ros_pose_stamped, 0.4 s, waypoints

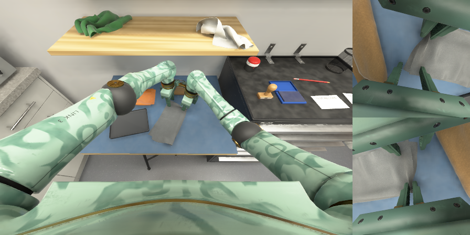R 535 -46 835, 2 20 -98, 94 -34 -5, 9. L 581 32 834, -4 -6 -100, -94 35 2, 45. Base. Head 0 58. Camera 127 0 1381, 53 0 -85, 0 -100 0
right_pose: {position: {x: 0.5353, y: -0.0458, z: 0.8351}, orientation: {x: -0.817, y: -0.568, z: -0.067, w: 0.076}}
right_gripper: {position: 0.0093}
left_pose: {position: {x: 0.5815, y: 0.0325, z: 0.8345}, orientation: {x: 0.571, y: -0.820, z: 0.012, w: 0.035}}
left_gripper: {position: 0.0446}
base: {forward: 0.0000, left: 0.0000, turn_left: 0.000}
head: {pan: -0.001, tilt: 1.013}

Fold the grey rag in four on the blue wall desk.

right_pose: {position: {x: 0.5324, y: -0.0453, z: 0.8316}, orientation: {x: -0.817, y: -0.568, z: -0.066, w: 0.076}}
right_gripper: {position: 0.0048}
left_pose: {position: {x: 0.5813, y: 0.0323, z: 0.8320}, orientation: {x: 0.571, y: -0.820, z: 0.013, w: 0.036}}
left_gripper: {position: 0.0450}
base: {forward: 0.0001, left: 0.0001, turn_left: 0.000}
